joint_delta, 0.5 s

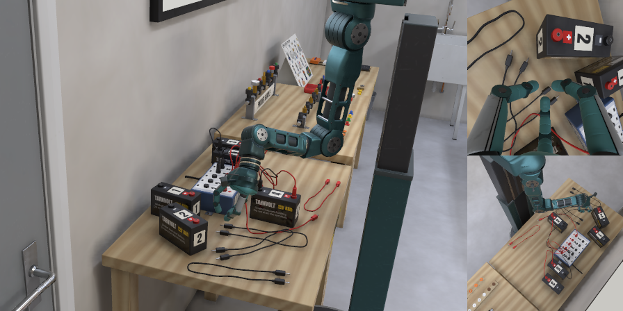R joints -45 -2 109 29 -81 96, 332 282 106, 37 9 -92, 52 -85 12, 27, tips 0 -22 152, 19 11 152, -19 11 153. Torso joints 791. Base. Camera -56 1632 888, 25 -89 -39, -95 -30 6

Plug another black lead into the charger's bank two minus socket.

R354457395459694279499t500500500i500500500m499500500 B500500500
